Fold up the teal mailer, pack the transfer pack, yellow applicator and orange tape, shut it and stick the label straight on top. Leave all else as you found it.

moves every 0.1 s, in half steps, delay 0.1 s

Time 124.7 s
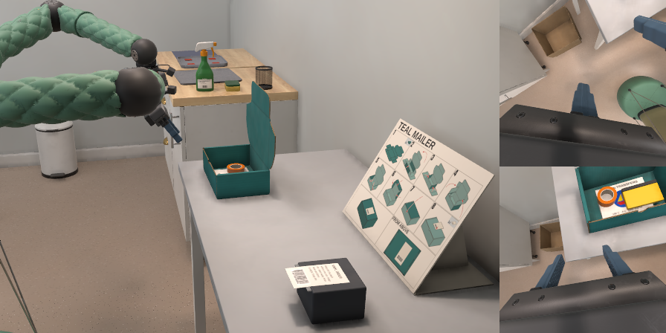C521 R443648699556582513522500403072e434578570 L421639739517598504449513415000e310562810

hold
R510498487 L517486488500500500540
R519496477 L532470478500500500540
R535492456 L553452462500500500540
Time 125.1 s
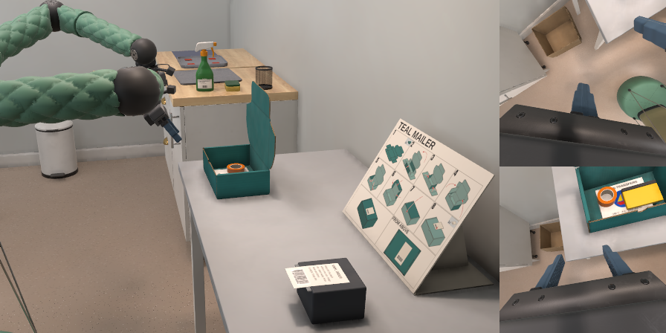C521 R443648698556582513522500403072e434578569 L422638739517598504449512415000e312562809

R551492440 L569438450500502500540
R562492432 L580430444501512501540e592458449
R564494429 L582428442503520503524e595460443
R564492429 L583426444503528506500e593462439
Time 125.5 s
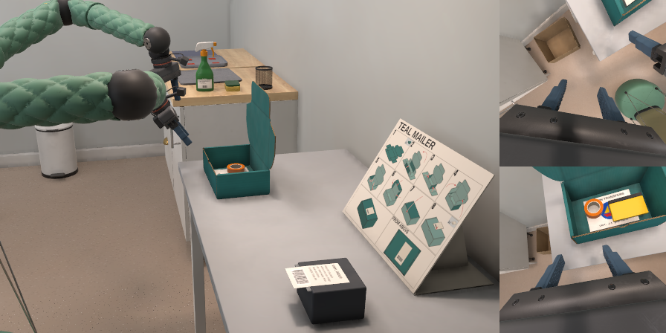C521 R453647687556582513522500403072e433577556 L436627729516599504446512417068e326554801

R567492429500500500500 L585426442503536506500
R567492429 L586424441503540506500
R567492426500500503500 L586424441502542507500
R568492424 L587424439502544507500e597480418
